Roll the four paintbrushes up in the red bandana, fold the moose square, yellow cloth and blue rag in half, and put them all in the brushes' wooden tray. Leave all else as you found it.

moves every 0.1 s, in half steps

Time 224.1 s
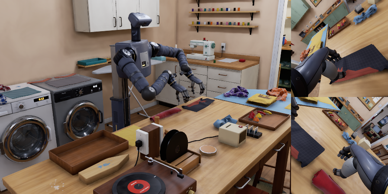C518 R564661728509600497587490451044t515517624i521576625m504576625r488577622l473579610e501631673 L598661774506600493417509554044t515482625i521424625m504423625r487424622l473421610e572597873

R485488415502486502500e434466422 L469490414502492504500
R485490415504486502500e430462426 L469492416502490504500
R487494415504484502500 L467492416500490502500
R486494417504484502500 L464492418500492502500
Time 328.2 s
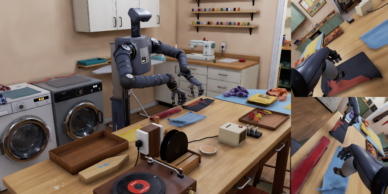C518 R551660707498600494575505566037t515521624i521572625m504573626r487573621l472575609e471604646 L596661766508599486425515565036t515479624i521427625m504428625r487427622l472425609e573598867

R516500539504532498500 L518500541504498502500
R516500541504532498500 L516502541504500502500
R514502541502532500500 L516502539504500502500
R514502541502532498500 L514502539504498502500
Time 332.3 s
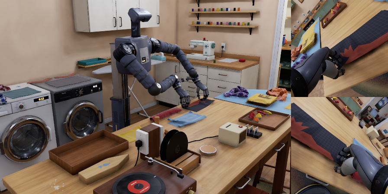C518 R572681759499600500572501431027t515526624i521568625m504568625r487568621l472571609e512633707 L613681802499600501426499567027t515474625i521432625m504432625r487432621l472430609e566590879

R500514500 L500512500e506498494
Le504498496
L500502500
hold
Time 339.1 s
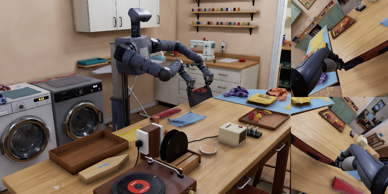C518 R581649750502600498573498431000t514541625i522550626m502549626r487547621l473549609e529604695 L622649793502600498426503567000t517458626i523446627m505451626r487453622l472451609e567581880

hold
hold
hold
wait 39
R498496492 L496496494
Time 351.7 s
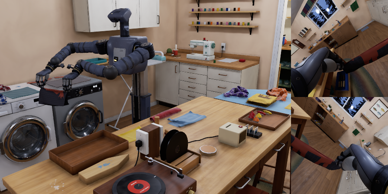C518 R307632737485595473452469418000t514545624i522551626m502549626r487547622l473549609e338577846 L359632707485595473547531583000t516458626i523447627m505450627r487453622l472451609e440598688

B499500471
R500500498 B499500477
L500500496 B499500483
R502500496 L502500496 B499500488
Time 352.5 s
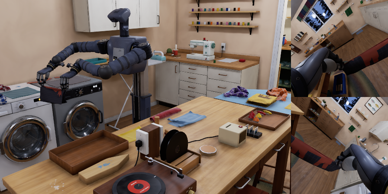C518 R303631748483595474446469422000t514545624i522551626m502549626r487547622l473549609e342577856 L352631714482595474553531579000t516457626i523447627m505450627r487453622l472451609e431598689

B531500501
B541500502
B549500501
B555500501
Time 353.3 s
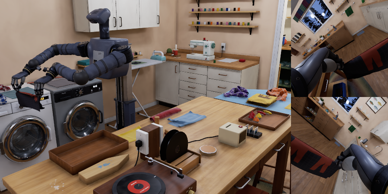C518 R269632713483595474446469422000t514545624i522551626m502549626r487547622l473549609e311577824 L318632679483595474553531579000t516457626i523447627m505450627r487453622l472451609e399598657

B563500499
B560500499
B555500499
B548500499
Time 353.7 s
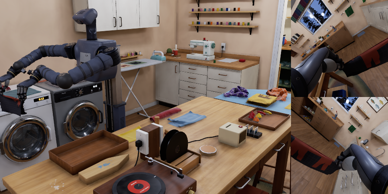C518 R250632694483595475446470422000t514545624i522551626m502549626r487547622l473549609e293577804 L299632660483595474553531579000t516457626i523447627m505450627r487453622l472451609e381598637

B540500499
B531500500
B521500500
B510500500
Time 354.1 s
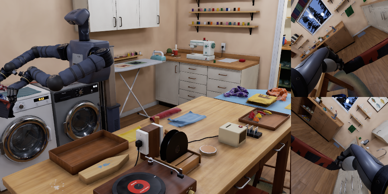C518 R242632685483595475446470422000t514545624i522551626m502549626r487547622l473549609e283577794 L291632651483595475553531579000t516457626i523447627m505450627r487453622l472451609e371598627

B502500502
B500500507
B501500514
B501500522
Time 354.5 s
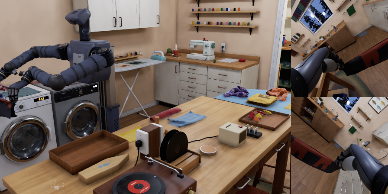C518 R244631681484595474448469420000t514545624i522551626m502549626r487547622l473549609e280577791 L294631649483595474551531580000t516457626i523447627m505450627r487453622l472451609e372598626

L498502492 B502500529
R500500494500498500500 B502500536
B503500543
B503500549
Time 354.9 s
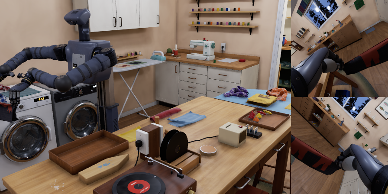C518 R249631660487595472459469414000t514545624i522551626m502550626r487547622l473549609e273577776 L303632635487595472541531586000t516457626i523447627m505450627r487453622l472451609e383598622

Ri497478489 B503500555
B503500560
R502500498 B504500565
R502500498 L502500498500498500500 B505500569
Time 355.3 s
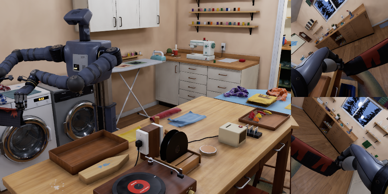C518 R263632630493595470476469408000t514545624i522550626m501550626r487547622l473549609e265577750 L321632615492595470524531592000t516457626i523446627m505450627r487453622l472451609e401598618

B505500573
R502500498 B504500576
L502500500 B504501579
B505501581
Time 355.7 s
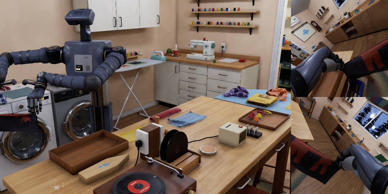C518 R288632598500595469499469405000t513545624i522550625m501550626r487547622l473549609e262578715 L348632597500595469501531595000t516457626i523446627m505450627r487453622l472451609e424598619

B505501582
B505501582
L502500500 B505501582
B505501581
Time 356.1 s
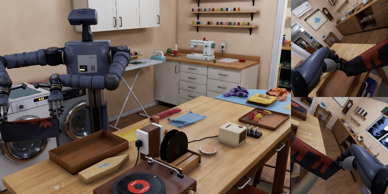C518 R323632570508595470523469408000t513546623i522549625m501551626r487547622l473549609e268578677 L381632584508595470477531592000t516457626i523446627m505451627r487453622l472451609e449598625

B505501579
B505500577
B504500574
B504500570
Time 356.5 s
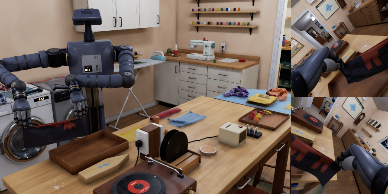C518 R356632555514595473541469414000t513546623i522549625m501551626r487547622l473549609e282578644 L409632581514595472458531585000t517457626i523446627m505451627r487453622l472451609e470598637

B504500566
B504500562
B503500557
B503500551
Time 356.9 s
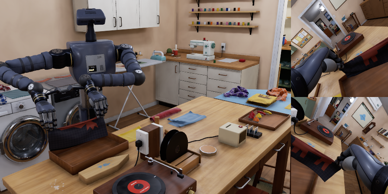C518 R392632547519595476559469425000t513546623i521549625m501551627r487547622l473549609e299578620 L439632584519595476441531574000t517457626i523446627m505451627r487453622l472451609e485598650

R498498502 L498498502 B503500545
R496498502 B502500538
B502500531
L498500500 B502500525
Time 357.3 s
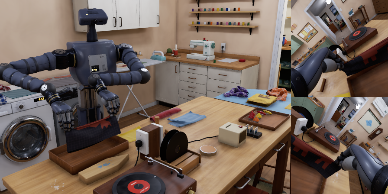C518 R411631546522595478567469432000t513546623i521549625m501551627r487547622l473549609e311577607 L453632588522595478433531567000t517457626i523446627m505451627r487453622l472451609e493598659

R498500500 L498500500 B501500518
R496500500 L498500500 B500500510
hold
Li495526488
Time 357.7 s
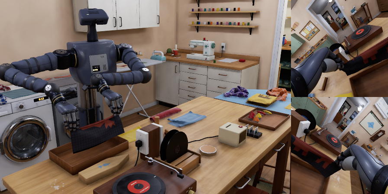C518 R415631546522595479568469434000t513546623i521549625m501551627r487547622l473549609e315577604 L457632589523595479431531566000t517457626i523446627m505451627r487453622l472451609e495598662

hold
hold
hold
hold
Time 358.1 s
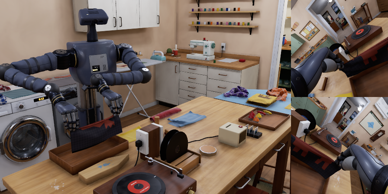C518 R415632546522595479568469434000t513546623i521549625m501551627r487547622l473549609e315577604 L457632589523595479431531566000t517457626i523446627m505451626r487453622l472451609e494598662

hold
hold
hold
hold
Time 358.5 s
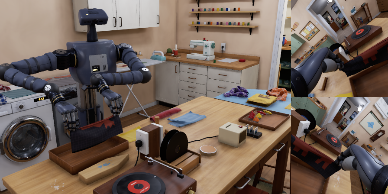C518 R415632546523595479568469434000t513546623i521549625m501551627r487547622l473549609e315577604 L456632589523595479431531566000t517457626i523446627m505451626r487453622l472451609e494598662

hold
hold
hold
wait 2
R496500506502500502500 L496500506502500502500
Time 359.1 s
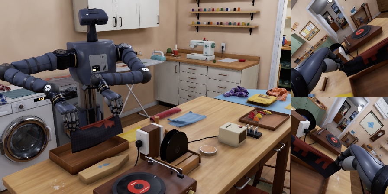C518 R415632546523595479568469434000t513546623i521549625m501551627r487547622l473549609e315577604 L456632589523595479431531566000t517457626i523446627m505451626r487453622l472451609e494598662

R491500510 L489500511e500488496
R485500515504500504500 L483500517504500504500e502480494
R481502521508498506500 L481500521508500506500e498486494
R477502523508498508500 L475502525510500509500e498490496
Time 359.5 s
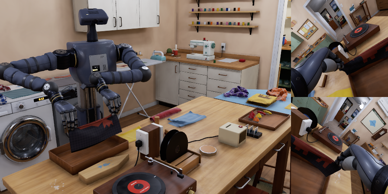C518 R412632549520596481569473433000t513546623i521549625m501551627r487547622l473549609e313576606 L454632591520596481430527566000t517457626i523446627m505451627r487453622l472451609e494596661

R473504527509498511500 L472504529509500511500e496486494
R472506529511500513500 L470506530511500511500e498482494
R472508529511500513500 L470506530511500513500e498482494
R472510529511498513500 L470508530513500513500e496482494
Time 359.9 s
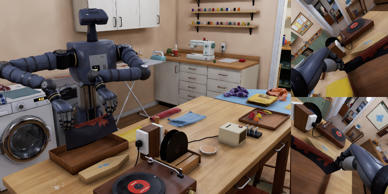C518 R405633556511599490572485432000t513546623i521549625m501551627r487547622l473549609e310575609 L446633599511599490428515568000t517457626i523445627m505451627r487453622l472451609e494592660

R470510528513500515500 L470510530513500513500e494486494
R470510528513500515500 L470512528513500515500e498496498
R472512529513498515500 L472512529513500515500e496498498
R473514527513500515500 L472514529513498515500e498494498
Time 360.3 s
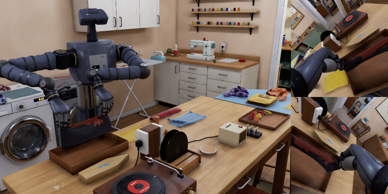C518 R399636562501600498573498431000t513546623i521549625m501551627r487547622l473549609e308574611 L440636605501600498428502569000t517457626i523445627m505451627r487453622l472451609e493591659

R473516527513500515500 L472516529515500515500e496500498
R473518527515500515500 L473518527515500515500e498502500
R475522527515500515500 L475520525515500515500e500498500
R479530521517500517500 L479528521515500515500e500508502
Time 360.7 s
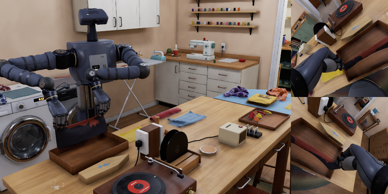C518 R391640569489599510572515432000t512547623i522549625m501552627r487547622l473549609e307573612 L432640612489599511428484568000t517457626i523445627m505451627r487453622l472451609e493590659

R485536515517500517500 L485536515517500517500
R494540508515500515500 L494542508515500517500
R500544500511500515500 L502544500511500515500
R511540491509498511500 L511540491509502511500
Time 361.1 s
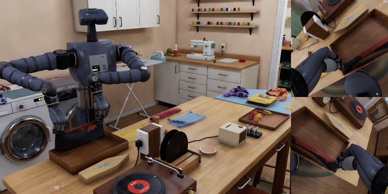C518 R389648571479596521569530434000t512547623i522549625m501552627r487547622l473549609e311576608 L430648614478595520431470566000t517457626i523445627m505451627r487453622l472451609e494596661

R521532481508498506500 L519532481506502506500
R525526477504498504500 L525526475502502504500
R527522475502496502500 L527522473502504504500
R525518477502496500500 L525520475
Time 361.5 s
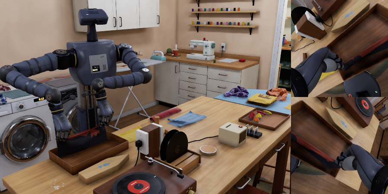C518 R394655566473593525569537438000t512547623i522549625m501552627r487547622l473549609e319580601 L435655609474593525434464566000t517457625i523445627m505451627r487453622l472451609e496599663

R523516479502498500500 L521516479500502502500
R519514483502498500500 L519514483500502502500
R517512487 L515510485500502502500
R513508491500498500500 L511508489
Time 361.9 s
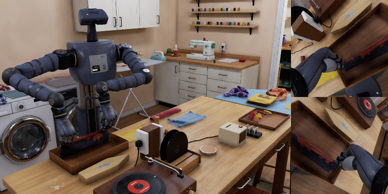C518 R398659563473593526570538439000t512547623i522549625m501552627r487547622l473549609e325582597 L439658605473593526436462567000t517457625i523445627m505451627r487453622l472451609e496600664

R508504492 L508506492498502500500
R504502496
L502500500
hold
hold
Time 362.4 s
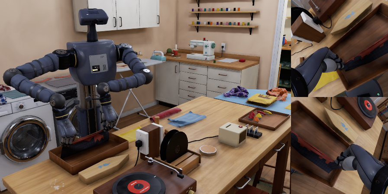C518 R400659561473593526570538440000t512547623i522549625m501552627r487547622l473549609e326583597 L440659604473593526436463567000t517457625i523445627m505451627r487453622l472451609e497600664

hold
R504504496500498500500 L502504496
R510508493 L507508490500502500500
R515514489502498498500 L513514487
R517520487502496498500 L517520483500502502500
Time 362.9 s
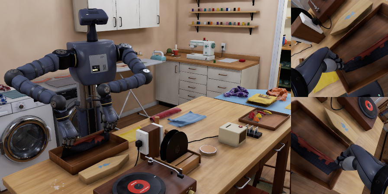C518 R401661560473593526571538441000t512547623i522549625m501552627r487547622l473549609e328584596 L441661602473593526437463568000t517457625i523445627m505451627r487453622l472451609e496601664

R521524485 L517526481498504502500
R523528483500498500500 L517528481
R523530483500496498500e531508486 L519530481500502500500
R519532485e527510489 L517530481498502500500
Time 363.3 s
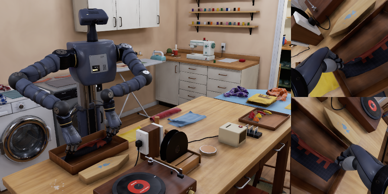C518 R406667556473593526573538443000t512547623i522548625m501552627r487547622l473549609e335587593 L445667598473593526439462570000t517457625i523445627m505451627r487453622l472451609e496603664

R517530485 L515530483498502500500
R515528489498498500500 L511528487498502500500
R512524493498498498500 L509524490
R508520494 L508520492
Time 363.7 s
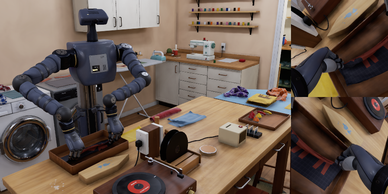C518 R409674554473593525574537444000t512547623i522548625m501552627r487547622l473549609e340590591 L448674595473593525440463571000t517457625i523445627m505451627r487453622l472451609e494605665

R506514496 L504516494498500498500
R504510496498500498500 L502512496
R502506498 L502506498
hold
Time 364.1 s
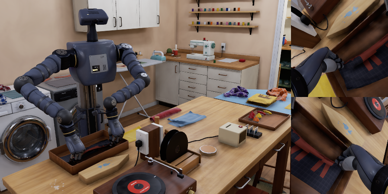C518 R410676553474593525575535444000t512547623i522548625m501552627r487547622l473549609e341591591 L449676594474593525439464571000t517457625i523445627m505451627r487453622l472451609e493606665

hold
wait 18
R502500500t506527485i497483492m504488494r500501500l499501500 L500500498t503465482i496524489m500510493r500498500l500498500
R504502498t504510494i499496497m503498496r500509501l500506500 L502502498t500483492i498507497m499498497r500492500l498491501
R504502496t503488500i500512500m502511499r499516501l499516501 L504502498t499508499i498494499m500487500r499483501l498484501
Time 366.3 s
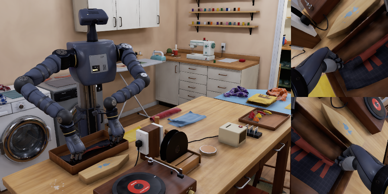C518 R411676553474593524575535444000t513547623i522549625m502552627r487548622l472550609e341592591 L449676593474593525439464571000t516456625i522444627m503451626r487452622l472450609e493606665

R504502496t502478502i500517501m501516499r500518500l500520500 L504502498t500516500i499487499m501483501r500481501l500479500
Rt502474503i500514501m501514499r501511499l500514500 L504500496t499524500i499484499m501486500r501489500l502486499
R502498498t500485501i499511500m501509499r501508499l501507499 L502498496t499516500i500491499m501491499r501493499l501493499
R502494496t500495500m500506500r500504500l501503500 L502494498t499507500i500498499m500494499l501498500
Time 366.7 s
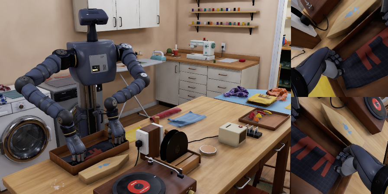C518 R411677552474593525575535444028t515524624i522566626m504568625r488567621l472570610e342592591 L450677593474593525439464571029t515475624i521429626m504433625r488433622l472429609e492606665

R504490496 L504490498t500501500m500495500l500499500
R502484498t500501500l500501500 L504484498498500500500t500499500i500501500
R500476500498500498500 L502478500496502498500
R498468502494500496500m500499500 L500468504494502494500m500501500
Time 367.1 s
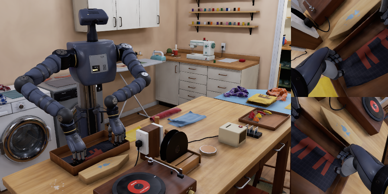C518 R412673551475594524575534443032t515524624i521569625m504572625r487570622l473572609e341591591 L451673592475594523439466572031t515476624i521431625m504429625r488431622l472428609e494605665

R496462504490500491500m500498500 L498460506492500492500m500502500
R490460505489502487500m500498500 L493460510489498487500
R483462509487502485500 L489464515487496485500
R481466511485502485500 L487468517487496485500
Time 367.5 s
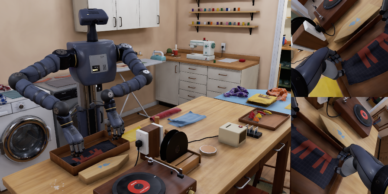C518 R410665552483597516577523440031t515524624i521569625m504570625r487570622l473572609e332587594 L450665594483597515436477573030t515476624i521431625m504430625r488431622l472428609e497602664

R481472513485504485500 L487472519487498485500e498506502
R485480511489504487500 L489480515489498485500e494510502
R489488509492502492500 L491488512493498490500
R496494504496500496500 L496492506496498496500
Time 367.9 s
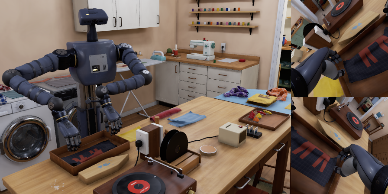C518 R407660554493600507577510437030t515524624i521569625m504570625r487570622l473572609e323584599 L447660597493600507433491574030t515476624i521431625m504430625r488431622l472428609e496602664

R498498500498500498500
L502500500500500500500
hold
hold
hold
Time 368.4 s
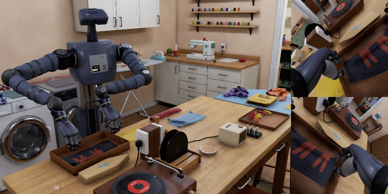C518 R407660554494600506577509437030t515524624i521569625m504570625r487570622l473572609e322584599 L448660597494600506432491573030t515476624i521431625m504430625r488431622l472428609e496602664

R510494507500502500500 L512496503500502500500
R521488513500504500500 L524490503500504500500
R533484520498506500500 L540484506498506498500
R543480526498508498500 L551480511498506498500
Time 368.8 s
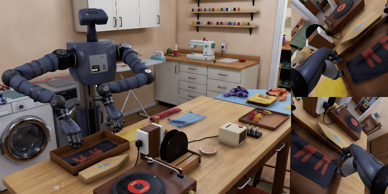C518 R410658556494600506576508435030t515524624i521569625m504570625r487570622l473572609e324584598 L451658598494600506434492575030t515476624i521431625m504430625r488431622l472428609e501601667

R552474533498510498500e523500485 L563474511498508498500
R560470537498512498500 L573470512498510498500
R566470540496512498500 L581470514498510498500e568472544
R570472542496512498500 L583472517496510498500e565472548
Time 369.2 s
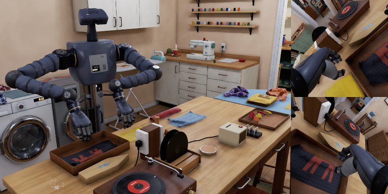C518 R424652565497600504569505428030t515524624i521569625m504570625r487570622l473572609e330585595 L468652601497600504440495580030t515476624i521431625m504430625r488431622l472428609e514596675

R572474542498514498500 L585474517496512498500e561476553
R572476540498514498500 L585476515498512498500e557476557
R572478540496514498500 L585480515498512498500e553476559
R574482540496514498500 L585482515496512498500
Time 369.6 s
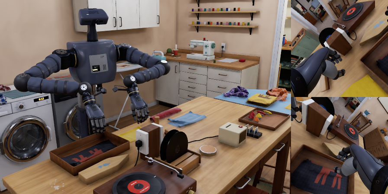C518 R440646574499600502561502421030t515524624i521569625m504570625r487570622l473572609e344589589 L487646604499600502447498585030t515476624i521431625m504430625r488431622l472428609e527591687

R574486540496512498500 L587486517496510498500
R576490540496512498500e589516487 L587490517496510498500
R576496540496514498500e593514491 L587494515496512498500
R578500538496514498500e596514497 L589498515496512498500
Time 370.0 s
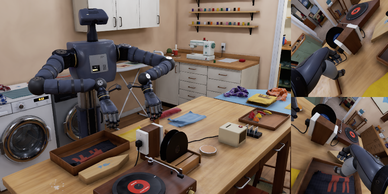C518 R457644583501600499553499415030t515524624i521569625m504570625r487570622l473572609e363592587 L507644608501600499455501589030t515476624i521431625m504430625r488431622l472428609e535588701

R578500538496514498500e598514503 L589500517496512500500
R578500538496514498500 L589500517496512498500
R580500536496514498500 L587500517496510498500
R580500536496514498500 L587500517496510498500
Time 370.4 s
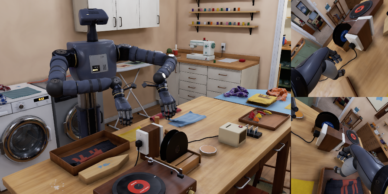C518 R474644591502600496543496410030t515524624i521569625m504570625r487570622l473572609e385596589 L527644611502600496463504593030t515476624i521431625m504430625r488431622l472428609e539586713

R580502534496514500500e599506529 L587502515496512498500e510486539
R582502535496514500500e596500535 L587502515496512500500
R580500532496512498500e590502541 L585502515496512500500
R574502530496512498500e582502545 L581502514496510498500
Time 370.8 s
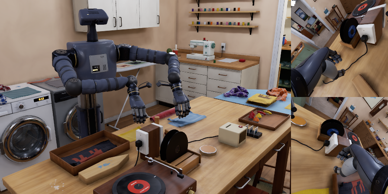C518 R492645599502600493533493406030t515524624i521569625m504570625r487570622l473572609e407597597 L546645615502600493472507596030t515476624i521431625m504430625r488431622l472428609e541583720

R567502526496512498500 L571502514496508498500
R559502523496510498500 L559502511498508498500
R549502519498508498500 L551502511498508498500
R539502514498506500500 L542500508498506500500
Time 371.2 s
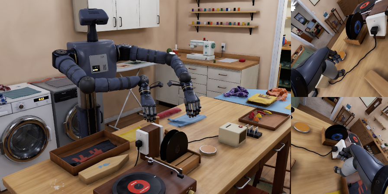C518 R506645604502600491525491404030t515524624i521569625m504570625r487570622l473572609e421597607 L560645617502600491478510597030t515476624i521431625m504430625r488431622l472428609e541584723

R529502512498504500500 L532502506498504500500
R522500509498504498500 L522502503
R510500505 L510500501500502498500
R502500502500500500500
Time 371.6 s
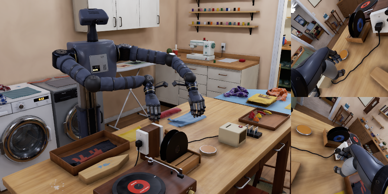C518 R511645606502599490523490403030t515524624i521569625m504570625r487570622l473572609e426597612 L566646618502599490480510597030t515476624i521431625m504430625r488431622l472428609e541585722

R498500498 L498498500500500500500
hold
B500500501
B500500508
